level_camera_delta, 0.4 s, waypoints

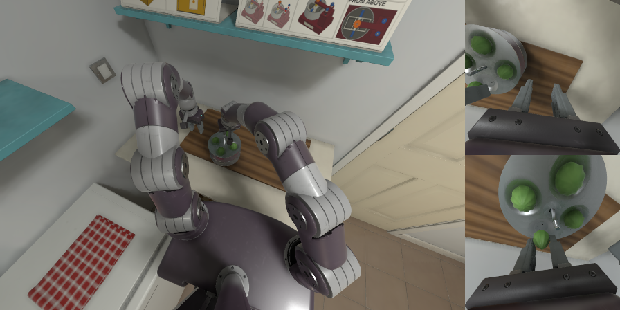R -23 596 526, -9 91 40, -98 1 -22, 30. L -175 575 520, 3 100 7, -95 0 31, 40. Base. Head 18 57. Camera 770, 0 84 54, 100 0 0

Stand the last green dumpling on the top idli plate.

R500508500500500501498 L501500500 B500500500
